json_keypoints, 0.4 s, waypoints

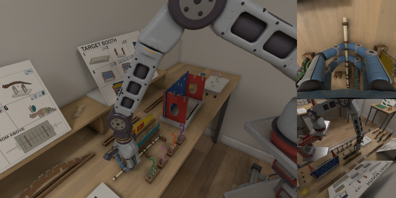R 772 -196 794, 0 0 -100, 56 -83 0, 4, tips 18 -10 146, 18 10 146, -18 10 146, -18 -10 146. Base. Camera 783 239 1387, -20 -81 -55, -97 25 -2
{"arm": {"points": [771.8, -196.0, 914.0, 764.8, -185.6, 794.1, 778.3, -205.7, 794.0], "thumb": [18.5, -10.3, 145.7], "index": [18.4, 9.9, 145.8], "middle": [-18.4, 10.5, 145.6], "ring": [-18.4, -9.8, 145.9]}, "base": [0.0, 0.0, 0.000]}

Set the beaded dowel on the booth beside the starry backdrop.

{"arm": {"points": [796.1, -188.3, 914.1, 790.8, -179.4, 794.1, 800.9, -196.6, 794.1], "thumb": [18.5, -7.2, 144.6], "index": [18.4, 5.5, 144.0], "middle": [-18.4, 6.5, 144.3], "ring": [-18.4, -5.7, 144.6]}}
